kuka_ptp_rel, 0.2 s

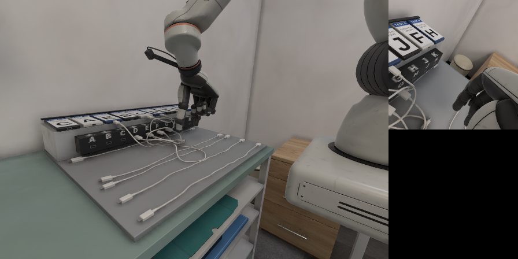R joints -23 15 121 -64 66 118, 541 54 98, 11 3 -99, 18 -98 -1, 56, tips 23 14 177, 21 121 178, 9 62 106, -14 57 94, -30 56 85. Torso joints 507. Base. Camera 122 526 254, 62 -74 -27, -76 -65 5

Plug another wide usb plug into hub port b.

PTP_REL {A1 5.74, A2 -4.76, A3 5.53, A4 -2.27, A5 -7.89, A6 0.19}
GRIP(59.6)
SET_thumb({thumb_x 2.7, thumb_y -2.2, thumb_z 0.1})
